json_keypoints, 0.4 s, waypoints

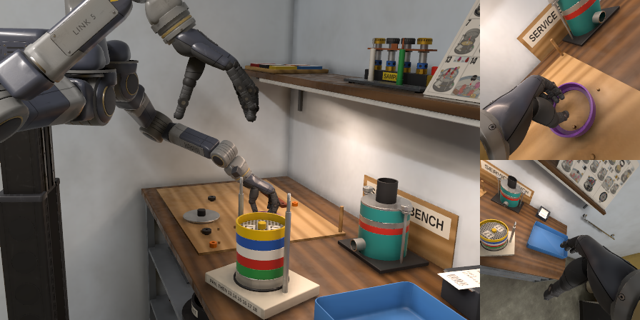R 340 -430 473, 0 0 -100, 100 0 0, 96, tips 15 -12 123, 21 106 124, 4 106 125, -13 107 122, -28 104 102. L 528 227 49, 8 -4 -100, -100 0 -8, 26, tips 15 -27 125, 21 -67 125, 4 -67 125, -13 -68 122, -28 -69 109. Base. Camera 307 -1238 589, 9 97 -24, 100 -9 2
{"right": {"points": [340.2, -430.1, 593.0, 282.1, -429.8, 473.1, 398.1, -430.1, 472.9], "thumb": [15.0, -12.1, 123.1], "index": [21.1, 105.7, 124.2], "middle": [4.0, 106.3, 125.3], "ring": [-12.5, 106.7, 121.6], "little": [-28.1, 104.4, 102.2]}, "left": {"points": [518.1, 232.4, 168.5, 504.8, 227.0, 47.1, 550.5, 227.1, 50.8], "thumb": [15.1, -26.5, 124.6], "index": [21.2, -67.3, 125.4], "middle": [3.8, -67.4, 125.4], "ring": [-12.8, -67.6, 122.1], "little": [-27.6, -68.8, 109.5]}, "base": [0.0, 0.0, 0.000]}

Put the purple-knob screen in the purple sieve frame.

{"right": {"points": [340.2, -430.3, 592.9, 282.2, -429.9, 472.9, 398.2, -430.2, 472.9], "thumb": [14.9, -12.0, 123.1]}, "left": {"points": [521.7, 230.7, 175.8, 493.3, 227.2, 54.2, 562.3, 227.3, 57.7], "thumb": [15.1, -14.6, 124.5], "index": [21.2, -79.1, 125.3], "middle": [3.8, -78.8, 125.4], "ring": [-12.8, -79.8, 121.2], "little": [-27.7, -81.2, 109.5]}}
